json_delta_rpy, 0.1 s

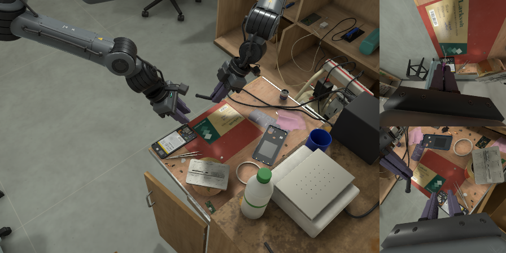R 524 91 906, 12 52 -85, 92 -38 -10, 26. L 460 220 879, -1 -50 -86, 100 -2 0, 8. Camera 1135 -69 1696, -57 17 -80, 29 96 -1

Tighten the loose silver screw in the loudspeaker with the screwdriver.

{"right": {"position": {"x": -1.8, "y": 6.0, "z": 4.8}, "rotation": {"roll": 1.7, "pitch": -1.6, "yaw": 3.1}}, "left": {"position": {"x": 8.7, "y": -1.9, "z": -0.4}, "rotation": {"roll": -1.6, "pitch": -0.1, "yaw": 0.0}, "grip": 0.06}}
